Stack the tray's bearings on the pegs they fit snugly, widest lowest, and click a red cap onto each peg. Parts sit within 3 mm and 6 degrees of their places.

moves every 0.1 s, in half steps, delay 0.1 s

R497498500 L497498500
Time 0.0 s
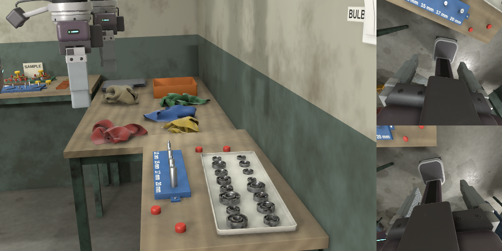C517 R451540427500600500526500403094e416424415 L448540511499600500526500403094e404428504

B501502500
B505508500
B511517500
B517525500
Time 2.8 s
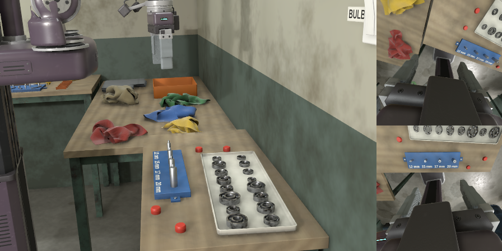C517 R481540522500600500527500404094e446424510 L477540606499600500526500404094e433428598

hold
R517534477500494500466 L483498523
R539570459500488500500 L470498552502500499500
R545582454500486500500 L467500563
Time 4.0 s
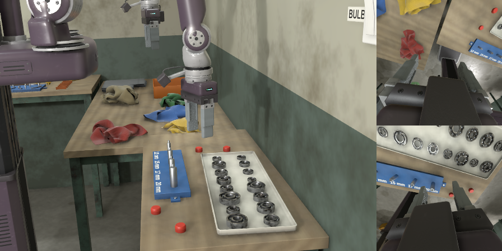C517 R504582498500600501550501414060e485455500 L466540626500600500526500404094e427427607

R543580452499484498500
R542580451499484498500 L496498501
R543576452500486497500
R537564460500486497500
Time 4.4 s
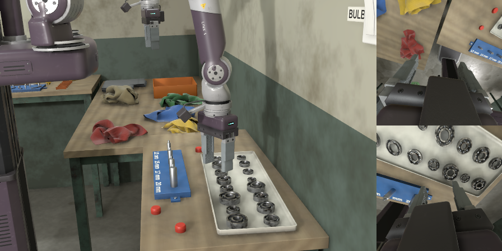C517 R514600488499600501560501420060e494474492 L466540626500600500526500404094e427427607

R526550469499486498500
R514526483
R503506495
hold
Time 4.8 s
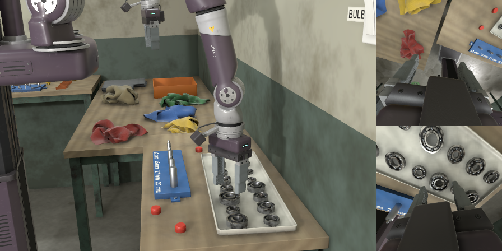C517 R520609482499600501566501425060e497486487 L466540625500600500526500404094e427427607

hold
R498498501499498498500
hold
R499498498
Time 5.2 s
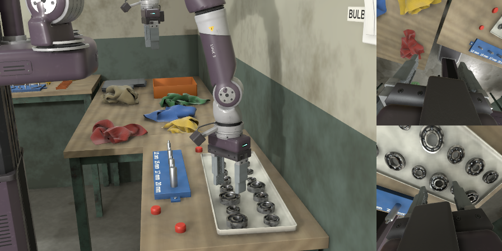C517 R520609482500600500566500425060e497486487 L466540626500600500526500404094e427427607

L496498501
hold
hold
hold
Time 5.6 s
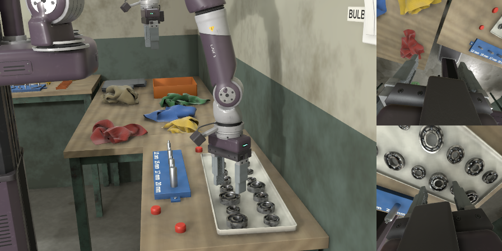C517 R520609482500600500566500425060e497486487 L466540626500600500526500404094e427427607

R498512504
R500526506
R498528504
R498522501
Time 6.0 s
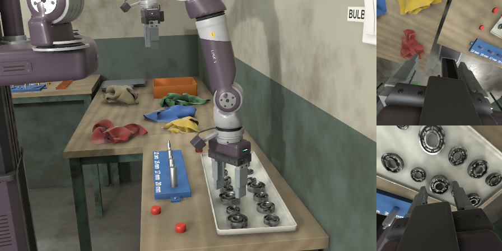C517 R520613483500600500566500425060e497489488 L466540626500600500526500404094e427427607

R497518500
R497516500
hold
R498500501
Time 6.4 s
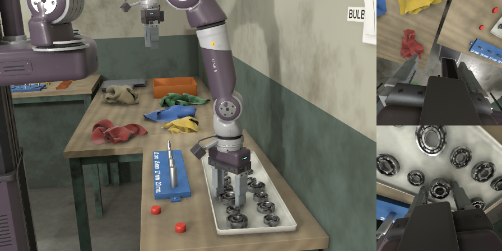C517 R520618483500600500566500425060e498494488 L466540626500600500526500404094e427427607

hold
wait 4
R497496500
hold
hold
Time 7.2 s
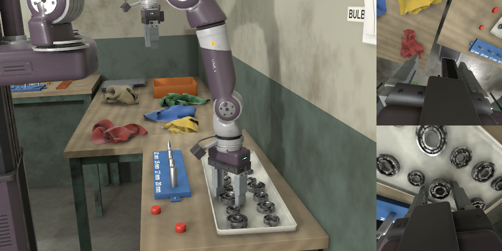C517 R519617483500600500566500425060e498494488 L466540626500600500526500404094e427427607

hold
R498498501500500500479
hold
hold
hold
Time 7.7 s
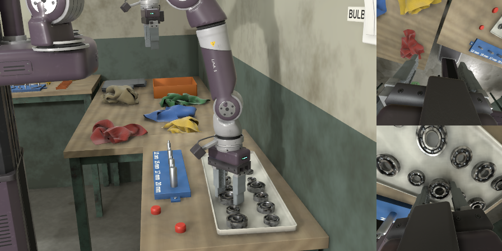C517 R519617483500600500566500425050e498494488 L466540626500600500526500404094e427427607

R494486502
R487464506
R470446515
R443438528
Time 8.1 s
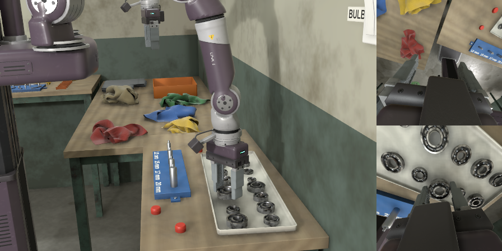C517 R518612484500600500566500425050e497490488 L466540626500600500526500404094e427427607

R426438537
R419442543
R414452544
R411462544
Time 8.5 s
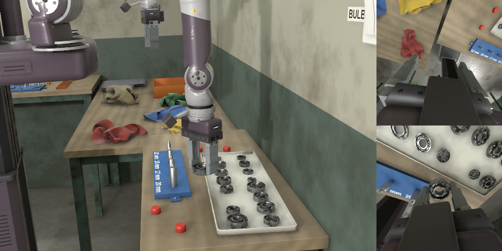C517 R502600492501600500566499425050e493475493 L466540626500600500526500404094e427427607

R417480542
R432500534
R456508522
R481504508
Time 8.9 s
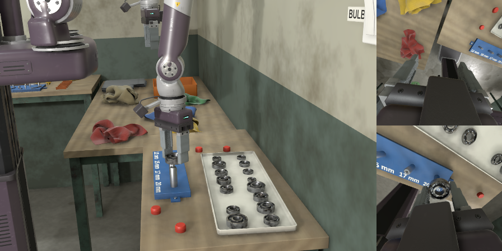C517 R486597501500600500566500425050e489470501 L466540626500600500526500404094e427427607

hold
hold
R497498500
R497504500
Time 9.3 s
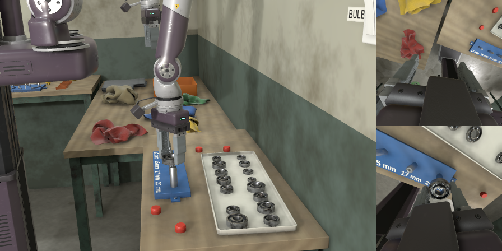C517 R485598501500600500566500425050e489471502 L466540626500600500526500404094e427427607

R500516500
R500522500
R500518500
R498512501
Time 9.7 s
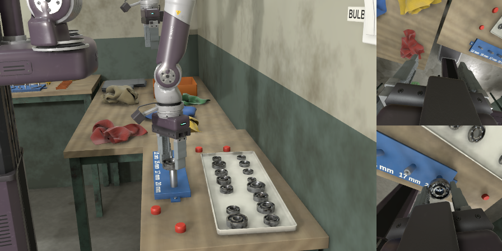C517 R485602501500600500566500425050e491474502 L466540626500600500526500404094e427427607

R497512500
R497510500
hold
hold
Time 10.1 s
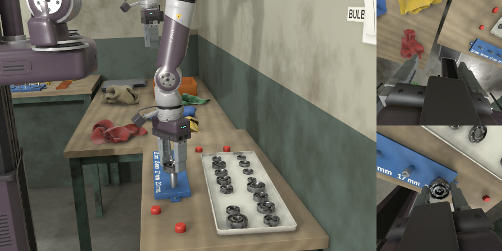C517 R485603501500600500566500425050e491476502 L466540626500600500526500404094e427427607

R497508500500500500510
R497508500500500500506
R497500500 L499498498
R497478500
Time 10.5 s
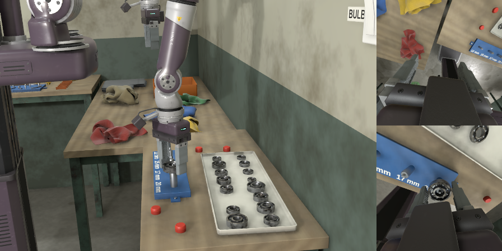C517 R485604501500600500566500425056e492478502 L466540626500600500526500404094e427427607

R497466500
R497476500
hold
hold
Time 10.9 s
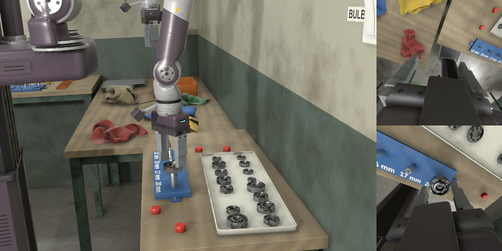C517 R485599501500600500566500425056e490473502 L466540626500600500526500404094e427427607

hold
hold
R497498500502500499471
hold
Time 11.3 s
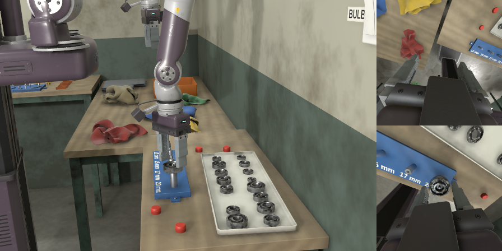C517 R485600501500600500566500425056e490473502 L466540626500600500526500404094e427427607

R498498501500500500500
hold
R499500498
R499508498
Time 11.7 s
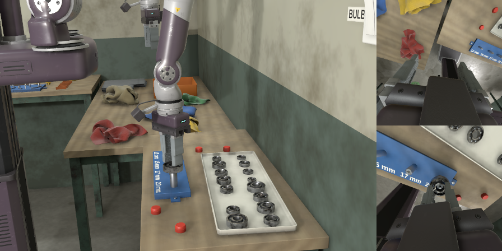C517 R485599501500600500566500425027e490473502 L466540626500600500526500404094e427427607

R497518500
R497530500
R497548500
R497560500
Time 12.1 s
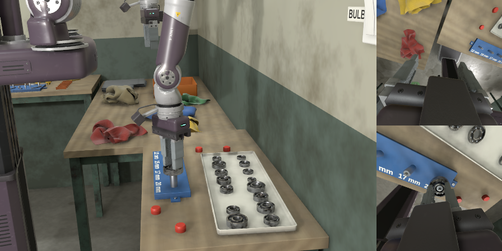C517 R485603501501600500566499425027e491475502 L465540626500600500526500404094e427427607

R497562500
R497552500
R497540500
R497528500
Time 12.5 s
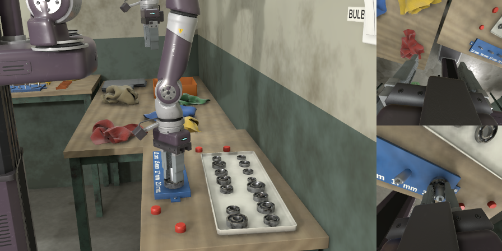C517 R485611501500600500566500425027e493484502 L466540626500600500526500404094e427427607

R500500500
hold
hold
hold
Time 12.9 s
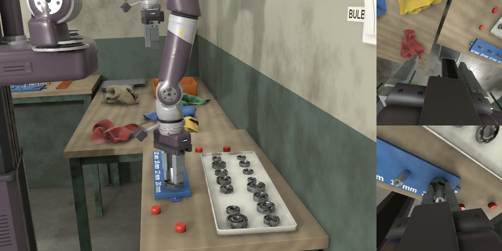C517 R486612501500600500566500425027e493485502 L466540626500600500526500404094e427427607

hold
R499452498500500500528 L497500500
R506412498
R541434496
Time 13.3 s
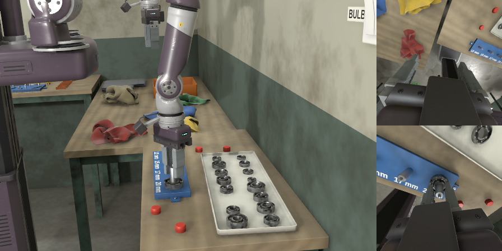C517 R486605501500600500566500425042e492481502 L466540626500600500526500404094e427427607

R581474494
R603500491500498500500
R608514491
R604522492500498500500
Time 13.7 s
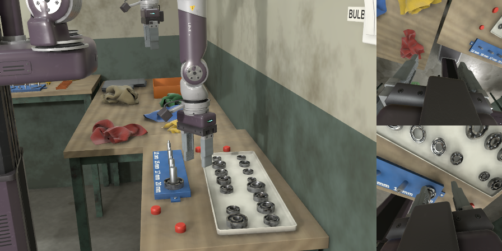C517 R504600500500600500567500426055e492473501 L466540626500600500526500404094e427427607

R601524492
R598528492
R596534492500498497500
R577536495
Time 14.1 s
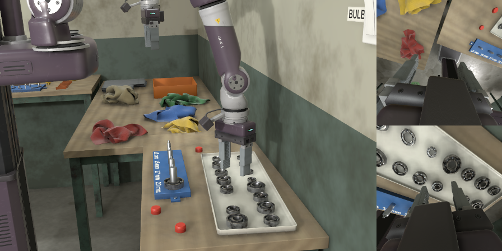C517 R527607498499600500568501426055e498484500 L466540626500600500526500404094e427427607

R554532496
R530518498
hold
hold
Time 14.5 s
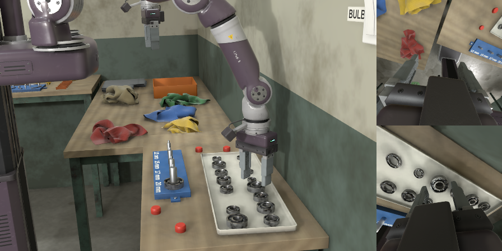C517 R538612497500600500568500427055e500496499 L466540626500600500526500404094e427427607

hold
R498512501500498500500
R500524500
R500524500
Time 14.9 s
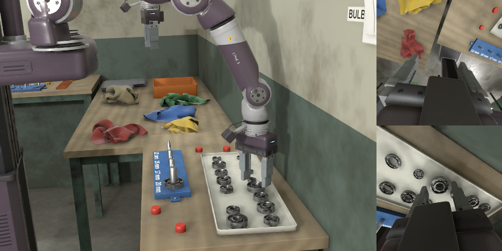C517 R538614497500600500569500428055e500497499 L466540626500600500526500404094e427427607

R500518500
R497508500
hold
hold
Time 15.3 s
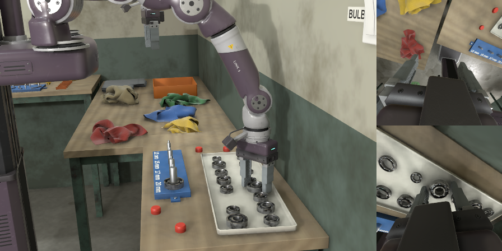C517 R538618497500600500569500428055e500502499 L466540626500600500526500404094e427427607

R497498500500500500479
hold
hold
hold
R496486501
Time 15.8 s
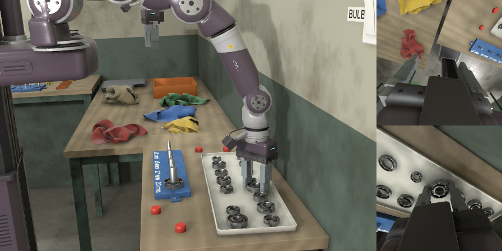C517 R538618497500600500569500428045e500502499 L466540626500600500526500404094e427427607

R491464502
R470448502
R433444505
R407448506
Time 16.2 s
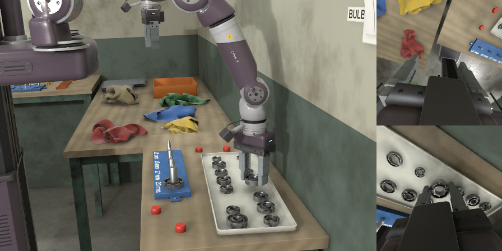C517 R535611498500600500569500428045e500493499 L466540626500600500526500404094e427427607

R397454506
R394462509
R394468509
R393472507
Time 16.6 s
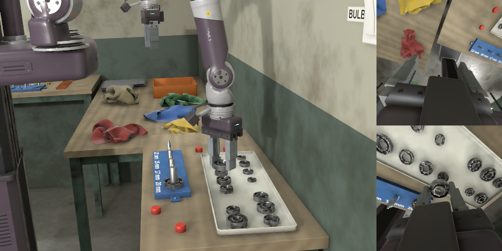C517 R514601499501600500569499427045e494477500 L466540626500600500526500404094e427427607

R390476507e487468506 Le500500500
R400488506e492484507
R423504505e495506504
R450508503e498512504
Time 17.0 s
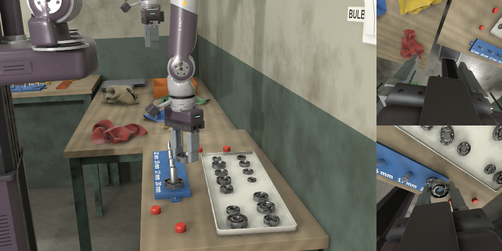C517 R492597501501600500569500428045e491470501 L466540626500600500526500404094e427427607

R479504500e500508503
Re500502500
hold
hold
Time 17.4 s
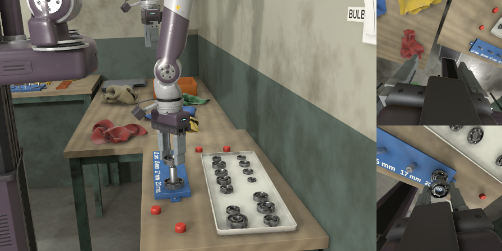C517 R485598501500600500569500428045e490471501 L466540626500600500526500404094e427427607

R498508501
R498518501
R497518500
R499516498
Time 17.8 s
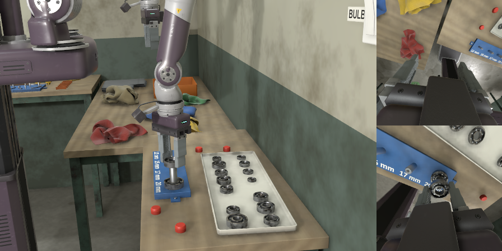C517 R485601501500600500569500428045e491474502 L466540626500600500526500404094e427427607

R497514500
R498510501
R498508501
hold
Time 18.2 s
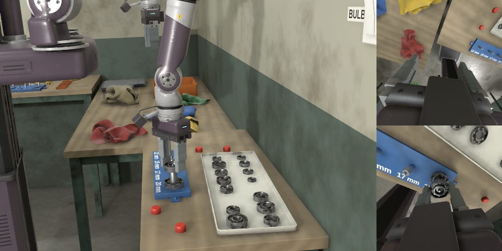C517 R485603501500600500569500428045e492476502 L466540626500600500526500404094e427427607

hold
hold
R498506501500500500510
R498506501500500500506
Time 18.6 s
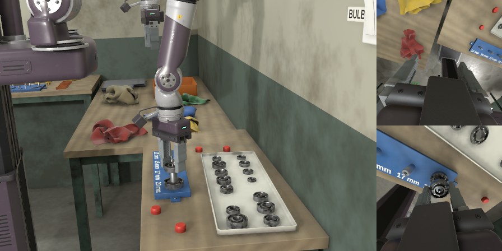C517 R485603501500600500569500428046e492477502 L466540626500600500526500404094e427427607

R497504500
hold
R497488500
R497470500
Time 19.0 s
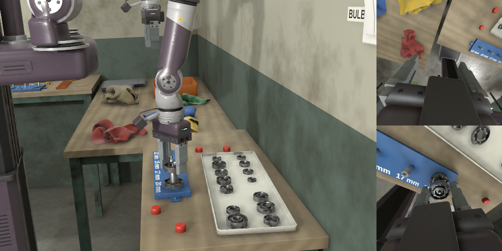C517 R485604501500600500569500428051e492478502 L466540626500600500526500404094e427427607

R497468500
R498484501
R500496500
hold
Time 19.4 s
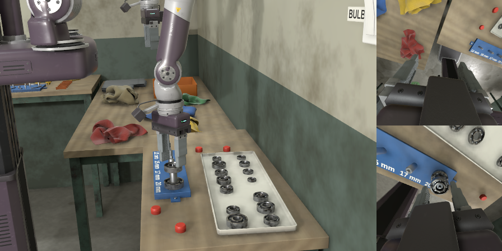C517 R485599501500600500569500428051e491473502 L466540626500600500526500404094e427427607

hold
hold
R497498500502500499476
hold
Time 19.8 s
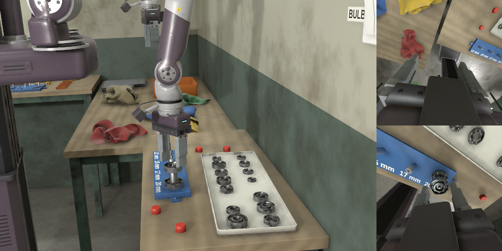C517 R486600501500600500569500428051e491473502 L466540626500600500526500404094e427427607

hold
hold
hold
R500508500
R497518500
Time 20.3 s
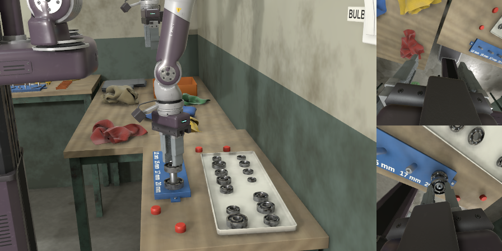C517 R486600501500600501569500428027e491473501 L466540626500600500526500404094e427427607

R497524500
R497532500
R497540500
R499544498
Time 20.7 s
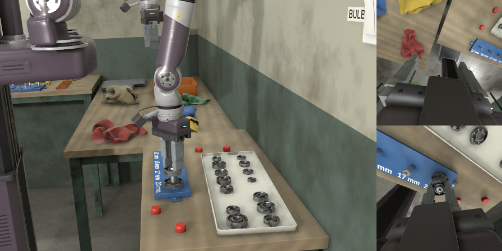C517 R485604501501600500569500427027e492476501 L465540626500600500526500404094e427427607

R499540498
R499534498
R499524498
R499500498
